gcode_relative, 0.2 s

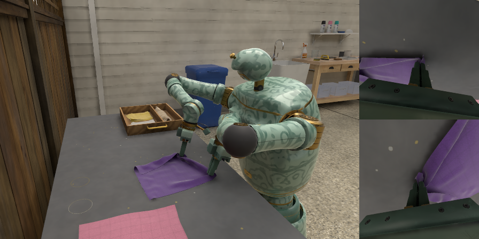R 436 -128 33, 25 1 -97, 41 91 11, 2. L 380 60 32, 34 0 -94, 1 100 0, 2. Base. Camera 781 855 563, -30 -89 -33, -95 32 0

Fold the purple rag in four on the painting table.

T1 G91 G1 X0.0 Y-1.1 Z-0.6 A0.0 B0.0 C0.0 S12.3
T2 G91 G1 X-0.5 Y1.3 Z-0.6 A0.0 B0.0 C0.0 S16.9
